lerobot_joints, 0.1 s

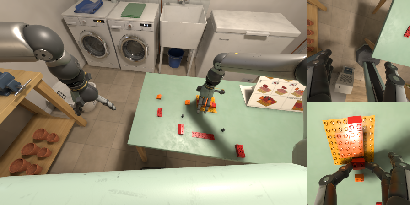R joints 91 43 -120 81 -61 5 -39, 567 -331 869, 0 0 -100, -98 19 0, 25, tips 0 -23 144, 23 78 145, 0 20 146, -23 87 141. L joints 123 50 -122 129 -72 12 -105, 421 242 1059, 0 0 -100, 0 -100 0, 126, tips 0 76 145, 23 -74 147, 0 -74 147, -23 -74 147. Torso joints 812. Base. Camera 127 -3 1527, 56 -2 -83, -4 -100 0
{"right_j1.pos": 91.0, "right_j2.pos": 42.5, "right_j3.pos": -120.5, "right_j4.pos": 81.5, "right_j5.pos": -60.5, "right_j6.pos": 4.8, "right_j7.pos": -39.0, "right_grip.pos": 20, "right_thumb_x.pos": 0.0, "right_thumb_y.pos": -22.7, "right_thumb_z.pos": 143.8, "right_index_x.pos": 23.0, "right_index_y.pos": 77.8, "right_index_z.pos": 145.0, "right_middle_x.pos": 0.0, "right_middle_y.pos": 19.9, "right_middle_z.pos": 145.7, "right_ring_x.pos": -23.0, "right_ring_y.pos": 87.4, "right_ring_z.pos": 141.1, "left_j1.pos": 122.8, "left_j2.pos": 49.7, "left_j3.pos": -122.1, "left_j4.pos": 128.7, "left_j5.pos": -72.5, "left_j6.pos": 12.2, "left_j7.pos": -105.0, "left_grip.pos": 100, "left_thumb_x.pos": 0.0, "left_thumb_y.pos": 75.7, "left_thumb_z.pos": 144.9, "left_index_x.pos": 23.0, "left_index_y.pos": -74.0, "left_index_z.pos": 146.5, "left_middle_x.pos": 0.0, "left_middle_y.pos": -74.0, "left_middle_z.pos": 146.5, "left_ring_x.pos": -23.0, "left_ring_y.pos": -74.0, "left_ring_z.pos": 146.5, "t1.pos": 812.1, "forward.pos": 0.0, "left.pos": 0.0, "turn_left.pos": 0.0}

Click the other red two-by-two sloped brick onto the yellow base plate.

{"right_j1.pos": 90.0, "right_j2.pos": 42.2, "right_j3.pos": -120.6, "right_j4.pos": 80.8, "right_j5.pos": -59.6, "right_j6.pos": 4.5, "right_j7.pos": -39.3, "right_grip.pos": 8, "right_thumb_x.pos": 0.0, "right_thumb_y.pos": 1.4, "right_thumb_z.pos": 133.0, "right_index_x.pos": 23.0, "right_index_y.pos": 78.1, "right_index_z.pos": 145.2, "right_middle_x.pos": 0.0, "right_middle_y.pos": -15.7, "right_middle_z.pos": 126.4, "right_ring_x.pos": -23.0, "right_ring_y.pos": 89.0, "right_ring_z.pos": 140.4, "left_j1.pos": 122.8, "left_j2.pos": 49.8, "left_j3.pos": -122.1, "left_j4.pos": 128.7, "left_j5.pos": -72.5, "left_j6.pos": 12.2, "left_j7.pos": -105.0, "left_grip.pos": 100, "left_thumb_x.pos": 0.0, "left_thumb_y.pos": 75.7, "left_thumb_z.pos": 144.9, "left_index_x.pos": 23.0, "left_index_y.pos": -74.0, "left_index_z.pos": 146.5, "left_middle_x.pos": 0.0, "left_middle_y.pos": -74.0, "left_middle_z.pos": 146.5, "left_ring_x.pos": -23.0, "left_ring_y.pos": -74.0, "left_ring_z.pos": 146.5, "t1.pos": 812.1, "forward.pos": 0.1, "left.pos": 0.1, "turn_left.pos": 0.0}
